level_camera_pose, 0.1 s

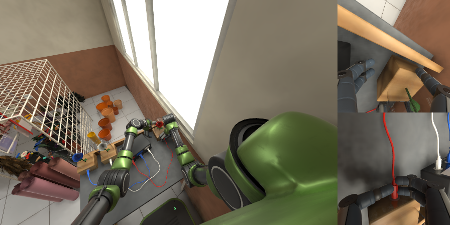R -38 807 473, -40 88 -24, -72 -47 -51, 2, tips 0 -8 123, 12 10 130, -12 12 131. L -131 784 543, 28 95 15, 55 -29 78, 86, tips 0 56 145, 12 -48 146, -12 -48 146. Base. Camera 1634, 0 72 70, 100 0 0
R491702368460588476428453449002t500500500i500500500m500500500 L467696386528595515555471578086t500500500i500500500m500500500 B500500500

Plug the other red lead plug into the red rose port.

R491701368459588476428453449000t500516489i500482488m500481487 L467696386528595513558472576069t500482501
